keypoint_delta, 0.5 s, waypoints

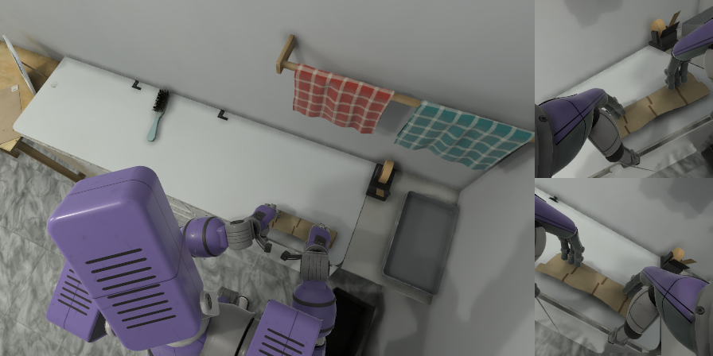R 44 1116 200, -16 99 -2, 40 8 91, 73, tips 15 2 125, 21 90 126, 4 91 126, -13 91 122. L -81 1116 256, 9 99 -13, -39 -8 -92, 73, tips 15 -3 124, 21 -91 126, 4 -90 125, -13 -91 122. Base. Camera 1965, -8 93 36, 100 8 0

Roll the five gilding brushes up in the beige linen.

R512507527508507518504494510t500500500i500499500m500499500r500500500 L511507527506507510510494519t500500500i500500500m500500500r500501500 B500500500
